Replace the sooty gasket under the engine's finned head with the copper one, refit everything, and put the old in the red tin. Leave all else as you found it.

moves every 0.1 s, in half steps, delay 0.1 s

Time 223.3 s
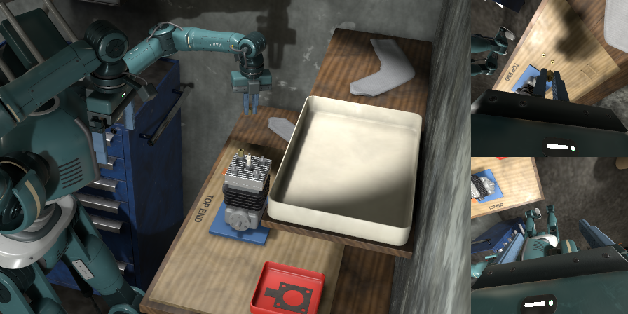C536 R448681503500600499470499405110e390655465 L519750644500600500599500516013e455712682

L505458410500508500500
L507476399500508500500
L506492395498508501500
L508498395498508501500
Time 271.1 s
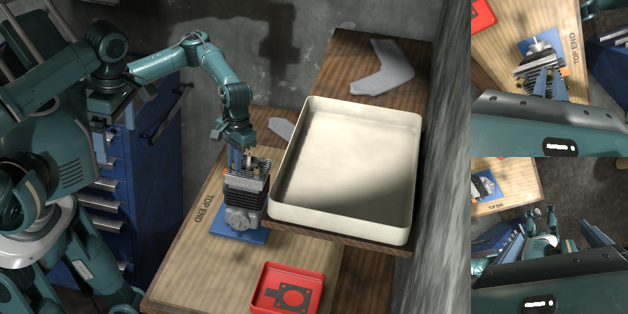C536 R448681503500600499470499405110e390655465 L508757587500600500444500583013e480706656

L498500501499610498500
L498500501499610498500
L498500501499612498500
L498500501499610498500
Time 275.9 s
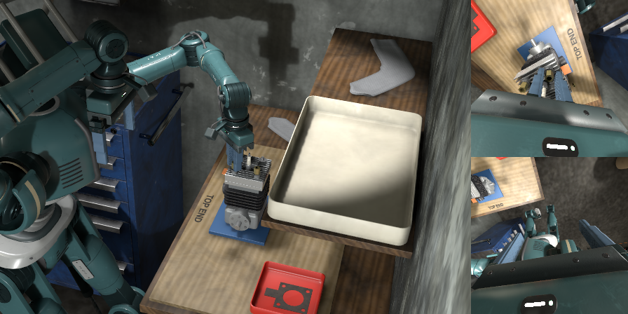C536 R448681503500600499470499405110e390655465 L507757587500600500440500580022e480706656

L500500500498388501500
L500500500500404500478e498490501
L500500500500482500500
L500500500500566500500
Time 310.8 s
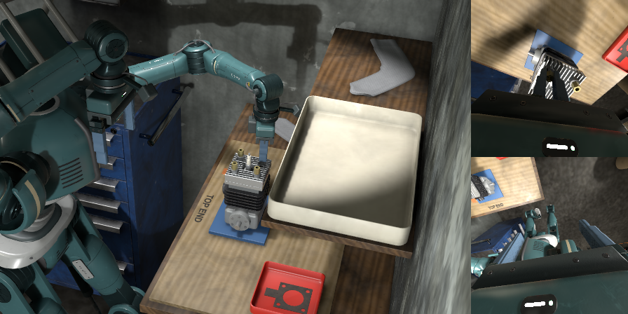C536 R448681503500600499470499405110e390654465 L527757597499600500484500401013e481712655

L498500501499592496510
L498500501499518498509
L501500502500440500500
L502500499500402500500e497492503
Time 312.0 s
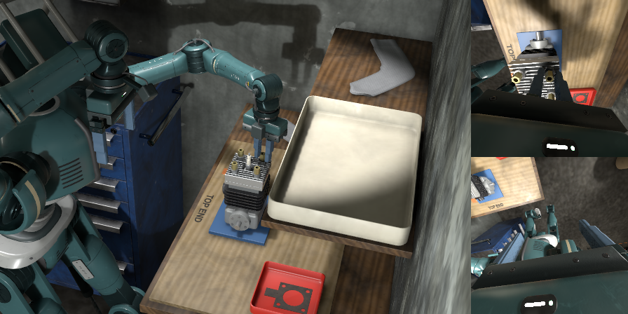C536 R448681503500600499470499405110e390655465 L527757597500600500588500452022e481711655

L500500500498408501478
L500500500500482500500
L500500500500562500500
L500500500500598500500
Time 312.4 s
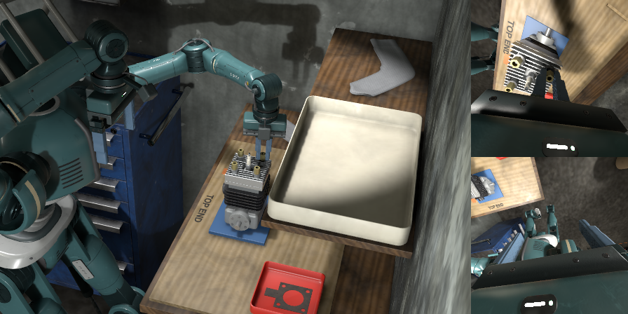C536 R448681503500600499470499405110e390655465 L527757597500600500599500485013e481711655

L500500500501606498500
L500500500501606498500e500498500
L500500500499604498500
L500500500499606498500
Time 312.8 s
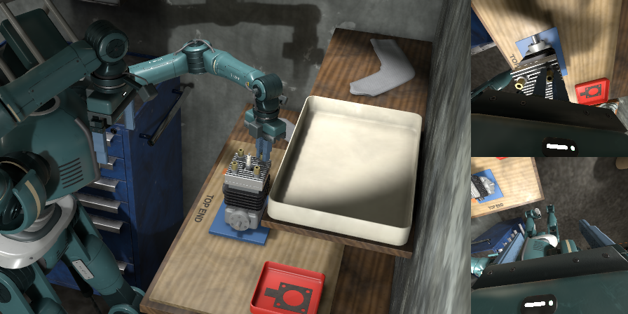C536 R448681503500600499470499405110e390655465 L527757597499600500559500419013e481712655

L500500500501606498500
L498500501501604498500
L498500501499604498500
L498500501499606498500e499498502
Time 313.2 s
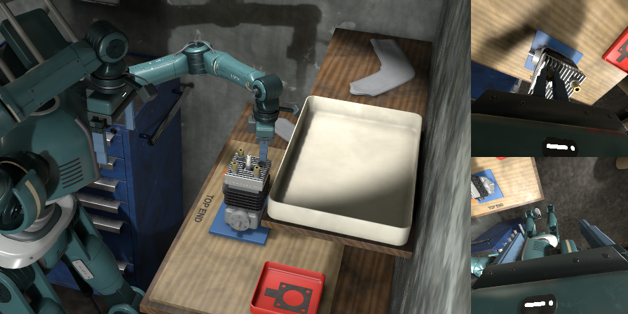C536 R448681503500600499470499405110e390654465 L527757597499600500484500401013e481712655

L498500501499598498500
L498500501499562498500
hold
hold
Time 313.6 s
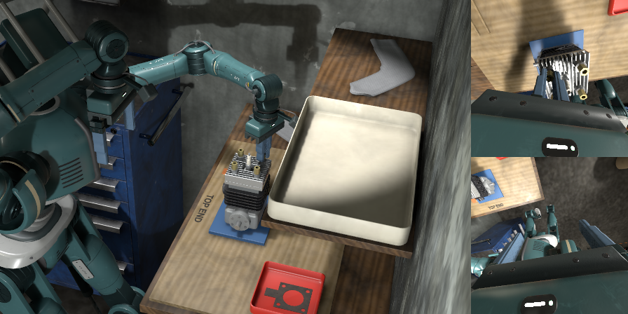C536 R448681503500600499470499405110e390654465 L527757597500600500433500425013e481712655

hold
L499500502500456500510
L499500502500412500509
L500500500498394501500
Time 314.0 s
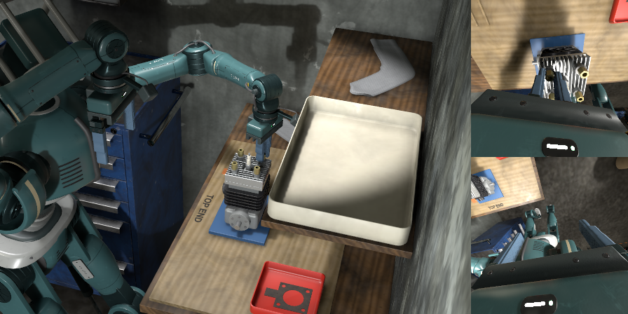C536 R448681503500600499470499405110e390654465 L527757597499600501451500413022e481712655

L502500499498394501500e497492503
L502500499500394500500
L500500500500396500500
L498500501500396500500
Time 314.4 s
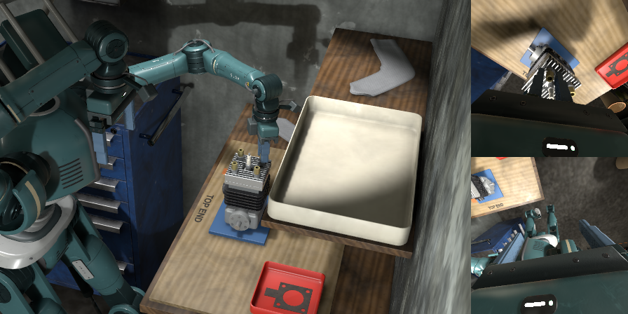C536 R448681503500600499470499405110e390655465 L527757597500600500528500404022e481711655

L500500500498394501500
L500500500498396501500
L500500500499394502500
L500500500501396502500e498490501
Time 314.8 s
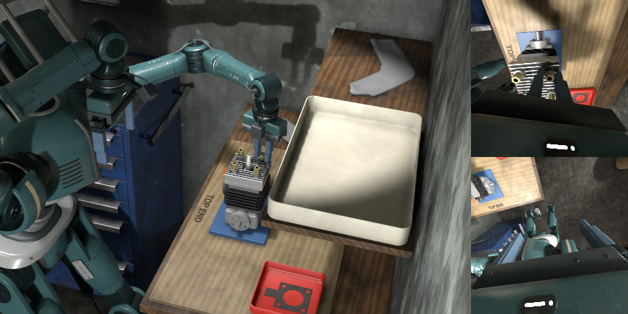C536 R448681503500600499470499405110e390655465 L527757597500600500588500452022e481712656

L500500500500410500478
L500500500500482500500
L500500500500560500500
L499500498500598500500
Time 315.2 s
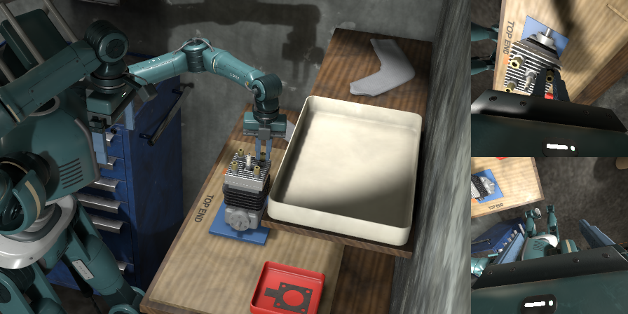C536 R448681503500600499470499405110e390655465 L527757597500600500599500485014e481711656

L500500500499606498500
L500500500499606498500
L500500500501604498500
L498500501499606498500
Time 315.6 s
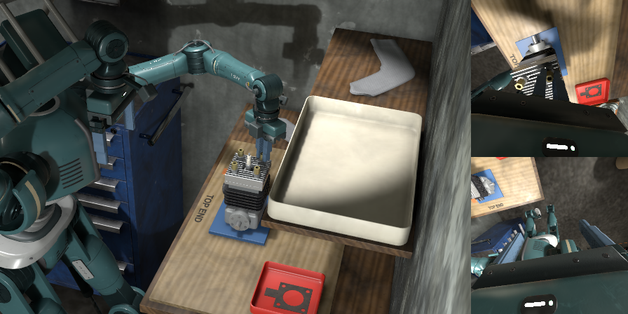C536 R448681503500600499470499405110e390655465 L527757597499600500559500419013e481712655

L498500501499606498500e499496502
L498500501499604498500
L498500501499604498500
L498500501499606498500
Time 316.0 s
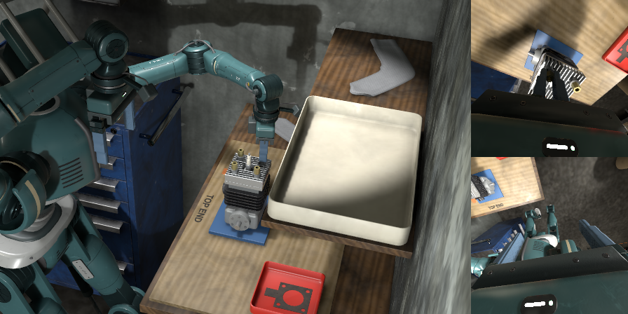C536 R448681503500600499470499405110e390654465 L527757597499600500484500401013e481712655

L498500501499592498510
L499500502499518498509
L501500502499438498500
L500500500498402501500e500494500
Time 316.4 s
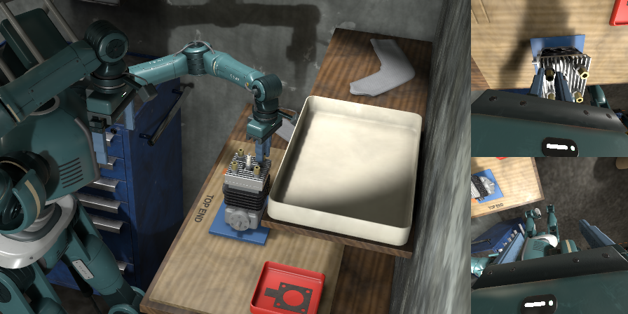C536 R448681503500600499470499405110e390654465 L527757597500600501451500413022e481713655

L499500498498394501500
L500500500500394500500
L500500500500394500500
L500500500498394501500
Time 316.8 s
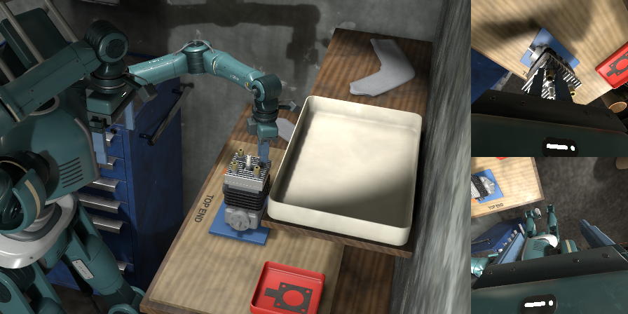C536 R448681503500600499470499405110e390654465 L527757597500600500528500404022e481712655

L500500500498394501500e497492503
L500500500499394502500
L500498500499396502500
L500500500500396500500
